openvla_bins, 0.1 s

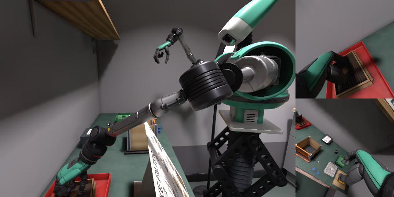R 99 -252 1068, 2 98 21, -99 4 -11, 36, tips 15 22 124, 23 72 125, 6 73 125, -10 40 66, -21 40 59. L -243 310 514, 0 98 21, 96 -5 26, 19, tips 14 -29 124, 23 -63 125, 6 -64 124, -10 -43 56, -22 -42 51. Base. Camera 450, 0 -98 -21

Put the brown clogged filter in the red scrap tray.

128 128 128 128 128 128 94 128 128 128 128 128 128 128 128 128 128 128 128 128 128 128 128 129 128 128 128 128 11 128 128 128 128 128 128 128 128 128 128 128 128 128 128 128 128 128 128
